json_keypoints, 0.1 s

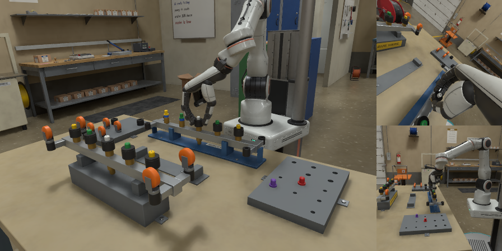R 522 121 106, 2 1 -100, 41 -91 0, 23, tips 21 45 176, 34 89 178, 9 90 177, -14 61 80, -31 59 72. Base. Camera 1085 815 402, -56 -76 -33, -79 61 -5
{"arm": {"points": [520.1, 120.3, 226.4, 513.1, 140.6, 106.4, 530.8, 101.6, 106.4], "thumb": [21.4, 45.2, 176.1], "index": [34.0, 89.2, 178.0], "middle": [8.6, 89.5, 177.5], "ring": [-14.3, 60.9, 79.5], "little": [-31.4, 59.3, 72.0]}, "base": [0.0, 0.0, 0.000]}

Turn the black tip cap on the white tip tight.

{"arm": {"points": [523.3, 121.9, 225.7, 523.4, 135.1, 105.6, 522.5, 107.6, 105.8], "thumb": [22.8, 52.8, 174.1], "index": [32.9, 83.3, 176.2], "middle": [8.6, 85.2, 175.5], "ring": [-14.4, 61.0, 79.4], "little": [-30.9, 59.3, 71.9]}, "base": [-0.1, -0.2, 0.000]}
